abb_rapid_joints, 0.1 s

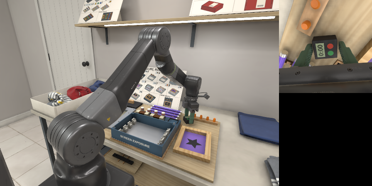R joints 12 61 58 0 61 43, 676 -198 835, 0 0 -100, -82 -58 0, 58. Torso joints 449. Base. Camera -158 -326 1286, 82 46 -34, 49 -87 0
MoveAbsJ [12.0,61.4,57.9,0.1,60.8,42.8], vmax, fine, tool0;
g_MoveTo 58.4;
Set_torso [449.4];
Set_base [0.0,0.0,0.0];

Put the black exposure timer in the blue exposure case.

g_MoveTo 40.3;
Set_base [0.1,0.0,0.0];
